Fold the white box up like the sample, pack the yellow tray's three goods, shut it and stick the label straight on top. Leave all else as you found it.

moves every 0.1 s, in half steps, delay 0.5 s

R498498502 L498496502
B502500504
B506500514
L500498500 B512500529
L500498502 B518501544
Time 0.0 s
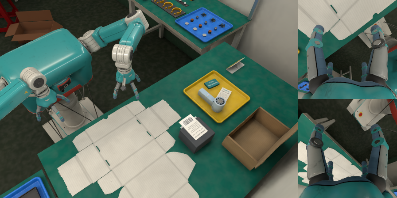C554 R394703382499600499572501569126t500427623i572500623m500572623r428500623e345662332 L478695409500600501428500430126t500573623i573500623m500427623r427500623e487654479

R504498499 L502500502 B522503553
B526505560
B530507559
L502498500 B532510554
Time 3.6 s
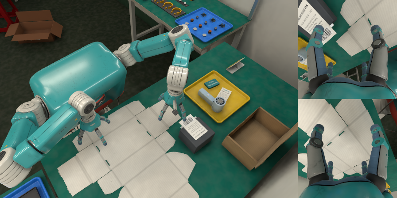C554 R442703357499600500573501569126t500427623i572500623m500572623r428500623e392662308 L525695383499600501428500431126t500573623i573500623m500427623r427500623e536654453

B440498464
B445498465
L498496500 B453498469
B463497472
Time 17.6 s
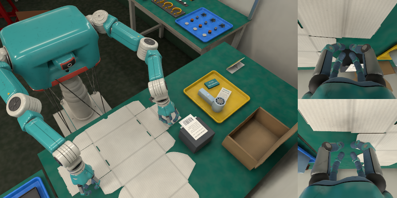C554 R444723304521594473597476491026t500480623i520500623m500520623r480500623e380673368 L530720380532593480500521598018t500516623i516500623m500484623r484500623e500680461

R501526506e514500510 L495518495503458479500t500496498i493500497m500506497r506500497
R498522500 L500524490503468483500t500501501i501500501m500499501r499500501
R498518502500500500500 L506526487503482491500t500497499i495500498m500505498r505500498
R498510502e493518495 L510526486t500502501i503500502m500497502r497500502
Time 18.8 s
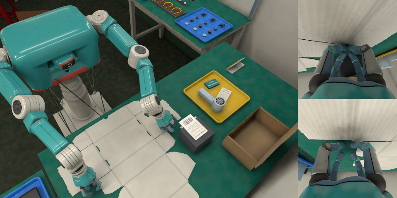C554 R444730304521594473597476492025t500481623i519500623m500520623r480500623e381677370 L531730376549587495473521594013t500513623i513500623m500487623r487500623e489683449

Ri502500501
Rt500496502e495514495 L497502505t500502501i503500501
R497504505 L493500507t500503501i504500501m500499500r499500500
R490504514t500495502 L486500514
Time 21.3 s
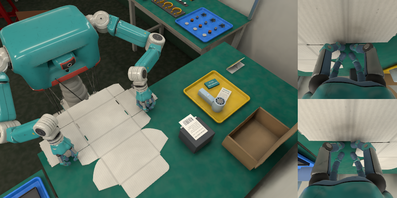C554 R415730335521594472597476492025t500481623i520500623m500520623r480500623e343716362 L501731405522594474514524596007t500513619i509500618m500493617r493500617e511693486

Rt500491503 Li504500501
Lt500504502i504500501
Lt500504502
Li503500501
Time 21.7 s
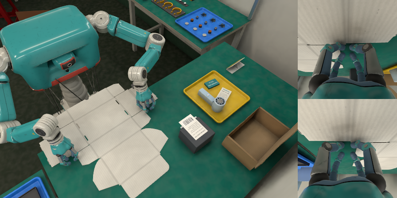C554 R415730335521594473597476492025t500481623i520500623m500520623r480500623e343716362 L501730405521594473514524596022t500517622i517500622m500482623r481500623e511693486

R496500501 L500496502t500505502i503500501
R498488500i501500501e497490492 L502484500
R500478502502500500500t500485502i506500501m500505500r495500500e499478484 L502472500496504501500t500510501i508500500m500495500r495500500
R506470511502500502500t500490501i504500500e503470481 L502460500490514504500t500505499i504500500
R508472525505500503500t500499498i505500499m500506500r494500500e508468485 L501458504485524508500i504500500m500494500r494500500
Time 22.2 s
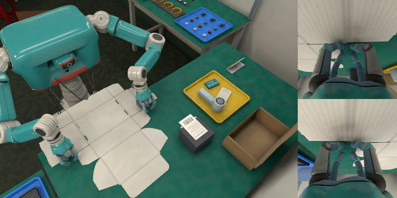C554 R415730335521594473597476492025t500481623i520500623m500520623r480500623e343716362 L501730405521594474514524596025t500519623i520500623m500480623r480500623e511692486

R512480537505500505500t500502498i505500499m500507500r493500500e510470488 L501460508478534512500t500503499i504500500m500493500r494500500
R511488543507498505500t500501498i506500499m500507500r493500500e511476492 L500466510474540514500t500504500i505500500m500493500r493500500
R512492547507498505500t500496499i508500500m500508500r492500500e513478492 L498468511472544515500t500506500i507500500m500492500r492500500
R512492547507500505500m500506500e515476494 L497466509472544515500
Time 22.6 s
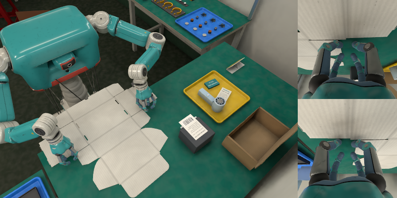C554 R415727336520594474597477491041t500468625i524500624m500523623r477500623e343712360 L501726404519594470518527595036t500527624i525500623m500477623r477500623e512691487

R512492547509500507500t500493500i509500500m500508500r492500500e517476495 L499466508474544514500t500508500i508500500m500492500r492500500
R514490548509500507500i506500500e519476495 L500466510472542515500t500505500i505500500m500495500r495500500
R514492546507500505500t500491500i509500500m500509500r491500500e519476495 L500468510472542515500t500509500i509500500m500491500r491500500
R512490547507500505500t500495500i505500500m500506500r494500500e517474495 L499468508472544515500t500504500i505500500m500495500r495500500
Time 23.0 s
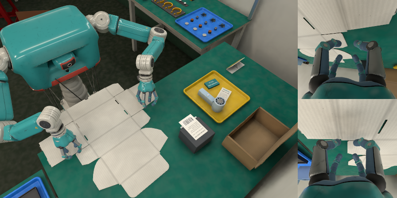C554 R418724345517596478598481491048t500469623i530500623m500530623r469500623e345706357 L501718406499587451540545580048t500531623i530500624m500470623r470500623e514690500

R512490547507500505500t500491500i509500500m500510500r490500500e518474497 L499468506474542514500t500508500i509500500m500492500r492500500
R512492547509500507500t500495500i506500500m500506500r494500500e520474499 L497474507478536512500m500494500r494500500
R512492547509498507500t500491500i510500500m500510500r490500500e522474500 L499480506483526507500
R512492547507498505500t500495500i506500500m500505500r495500500e522474500 L497488505490516504500
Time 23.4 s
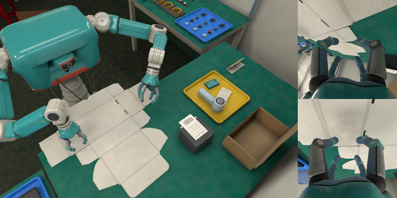C554 R421723355513598483598486490064t500461623i539500623m500538623r461500623e349701356 L500711407472574439555564553063t500539623i538500624m500462623r462500623e514693508

R512492547507500505500t500490500i510500500m500510500r490500500e522472500 L498494502
R512492547507500505500t500495500i506500500m500505500r495500500e523470502 L498496500498502500500
R512492547507500505500t500490500i510500500m500510500r490500500e525470504
R512492547509500505500t500496500i504500500m500505500r496500500e525470504 L498498502500500500500
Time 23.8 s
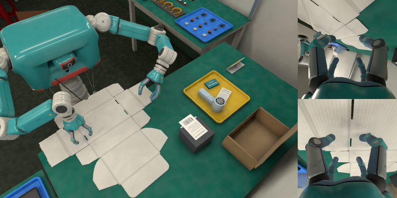C554 R423722365508599489599491489082t500452623i547500623m500547624r452500623e354695356 L500705408450561438560576526078t500546623i546500624m500455623r455500623e513698507

R514492546509500507500t500491500i509500500m500510500r490500500e525470506
R511498543507500505500e523474506
R507514533505500503500e513482504
R505532519e504496501
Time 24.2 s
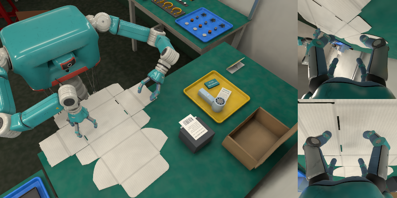C554 R426721375504600494599495489100t500443623i557500623m500556624r444500624e359689356 L499704408448559438560577523079t500546623i546500624m500454623r454500623e513698507

R504542510502500502500e500512502
R499544504
R498534500
R498520500497498496500
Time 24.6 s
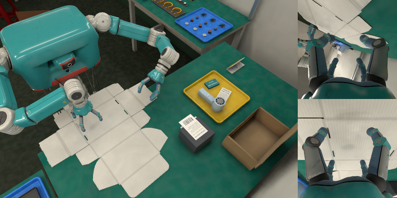C554 R428722384500600499599499489118t500434623i565500624m500566624r434500624e363683357 L499705408448559439560577523079t500546623i546500624m500454623r454500623e513698507

R498510502493500493500
R498510502489500492500r501500500
R496510503486500488500
R496510503484500486500i501500500m500500499
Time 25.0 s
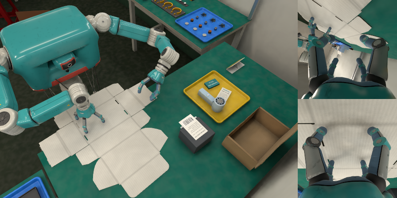C554 R429731385500600500599500489119t500434623i565500624m500566624r434500624e363687358 L499705408448559439560577523079t500546623i546500624m500454623r454500623e513698507

R498512502484500486500
R498512500486500488500r502500500
R498512500491500491500
R500512498495500495500
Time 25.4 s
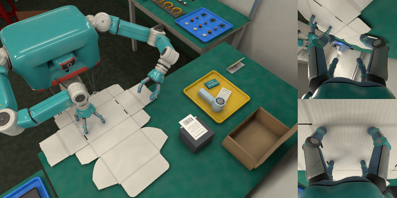C554 R428731385506600492599493489120t500433623i566500623m500566624r433500623e362687357 L499705408448559439560577523079t500546623i546500624m500454623r454500623e513698507

Rr503500501
R500512498500500498500t500502500
Rm500500501r503500502
Rt500502501
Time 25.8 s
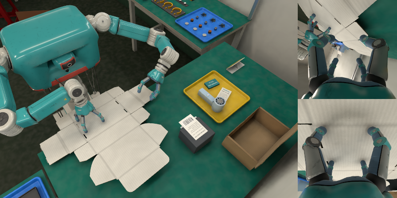C554 R428731385514597482598484491120t500433623i566500623m500566623r433500622e361687357 L499705408448559439560577523079t500546623i546500624m500454623r454500623e513698507

Ri501500499r504500502
hold
L502500498
Rt500503501i501500500m500499500
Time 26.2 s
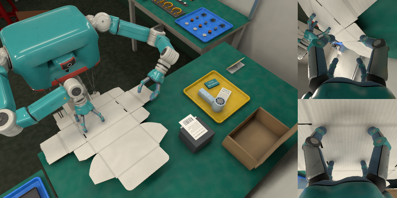C554 R428731385515597481598483491120t500433623i566500623m500567623r433500622e360687357 L499705408448559439560577523079t500546623i546500624m500454623r454500623e513698507

hold
Ri500500501
Rm500499500r505500502
Rr505500501 L500500498
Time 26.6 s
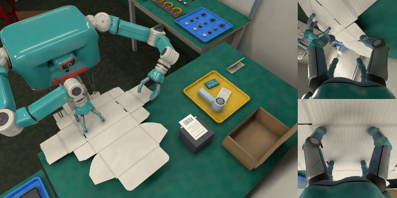C554 R428731385514597480598484491120t500433623i566500623m500567623r433500623e361686357 L499705408448559438560577523079t500546623i546500624m500454623r454500623e513698507

Ri499500500 L494520487498500502500
L488548474497502505500
Rt500504501 L482566464497502507500
Rm500499500 L480568461497502505500
Ri498500501r506500502 L472548462
L464520465e492510475
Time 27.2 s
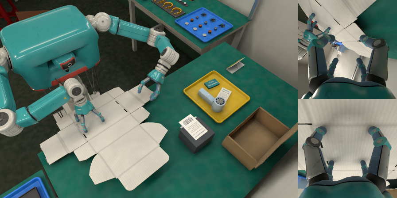C554 R428731385514597480598484491120t500433623i567500623m500566623r433500623e361686357 L499706407448559438559577523079t500546623i546500624m500454623r454500623e512700506

L466482475e501490484
L472452490502498498500
L471440497505498495500
Rt500505501r507500502 L466438491505498493500t500499500
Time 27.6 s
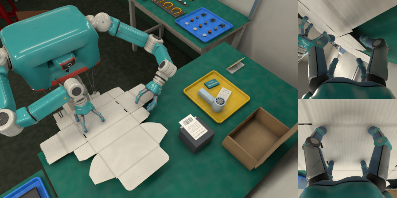C554 R428731385514597480598484491120t500433623i567500623m500566623r433500623e361686357 L494720399445555438557580520079t500546623i546500624m500454623r454500623e508708500

L457446483507498493500
Rm500500501 L450456476507498493500t500498500
Ri497500500 L446470466507496491500t500497500
Rr508500502 L445484460507496491500t500497499
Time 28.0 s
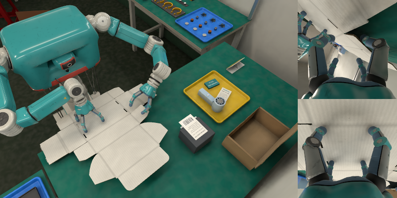C554 R428731385514597480598484491120t500433623i567500623m500566623r433500623e361686357 L487713396446557438558578522080t500548623i546500624m500454623r454500623e510704497

Ri497500501 L446502456505498493500t500496499
Rt500505502i498500501 L450518455505498495500
L459532456503498495500
L469542460
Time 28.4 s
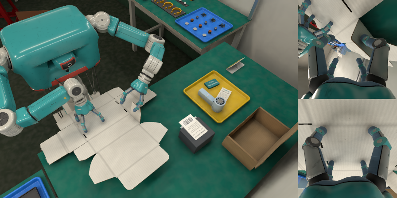C554 R428731385515597480598483491119t500434623i567500623m500566623r433500623e361686357 L477704391451563440563573527081t500548623i546500624m500454623r454500623e510697489

Rm500499499 L481544469
Rr508500502 L491540479500500500500t500499501
L496526488t500500501
Ri499500500 L502508498t500501501
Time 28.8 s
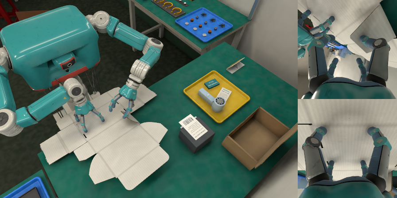C554 R428731385515597480598483491119t500434623i565500623m500566624r433500623e361686357 L467707382455568442565569531078t500545622i546500624m500454623r454500623e506696478

L504480510t500503501
Rm500501501 L510452523t500504501
Ri499500501r505500502 L522436537498502502500t500504500
Rt500505501 L536438547497502505500
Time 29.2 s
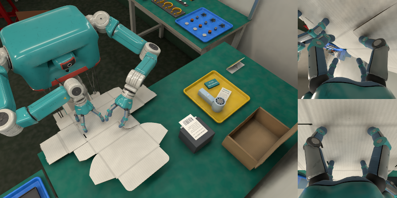C554 R428731385514597481598484491118t500434623i566500623m500565623r435500624e361686357 L465715377456568442566569531075t500543623i546500624m500454623r454500623e504700474

Rr504500501 L549448553495502507500
L554458556493502509500t500500499
Rr503500501 L546470547495502507500t500499500
Ri500500501r503500501 L536478535497502505500
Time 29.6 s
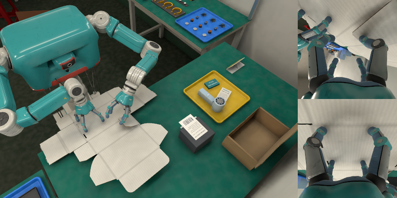C554 R428731385514597481598484491119t500434624i566500623m500566623r436500624e361686357 L467707381455568442565569530079t500546624i546500624m500454623r454500623e506696477

Ri500500501 L521488517
Rt500504501i501500500r502500501
Rt500504500
hold
